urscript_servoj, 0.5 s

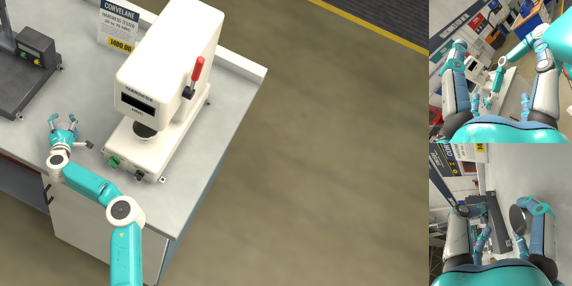R joints 87 39 -92 60 -161 49 144, 792 -279 59, 92 -25 -31, -2 75 -66, 64, tips 0 -34 123, 43 0 124, 0 43 124, -33 0 123. L joints 70 39 3 121 -65 68 -86, 305 85 407, -12 -99 -7, -99 12 2, 126, tips 0 73 123, 73 0 123, 0 -73 123, -73 0 123. Torso joints 343. Camera -211 -171 1682, 42 -30 -85, -33 -93 17
servoj([1.5220, 0.6855, -1.6024, 1.0507, -2.8048, 0.8585, 2.5073]) # right
rq_move(126) # right
set_thumb([0.000, -0.034, 0.123]) # right
set_index([0.043, 0.000, 0.124]) # right
set_middle([0.000, 0.043, 0.124]) # right
set_ring([-0.033, 0.000, 0.123]) # right
servoj([1.2224, 0.6835, 0.0532, 2.1082, -1.1275, 1.1842, -1.4986]) # left
rq_move(0) # left
set_thumb([0.000, 0.073, 0.123]) # left
set_index([0.073, 0.000, 0.123]) # left
set_middle([0.000, -0.073, 0.123]) # left
set_ring([-0.073, 0.000, 0.123]) # left
set_torso([0.343])

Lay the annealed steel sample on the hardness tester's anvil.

servoj([1.5745, 0.7185, -1.5743, 1.1100, -2.7467, 0.9734, 2.4673]) # right
rq_move(156) # right
set_thumb([0.000, -0.033, 0.123]) # right
set_index([-0.001, 0.000, 0.106]) # right
set_middle([0.000, -0.001, 0.106]) # right
servoj([1.2220, 0.6838, 0.0536, 2.1093, -1.1274, 1.1840, -1.4980]) # left
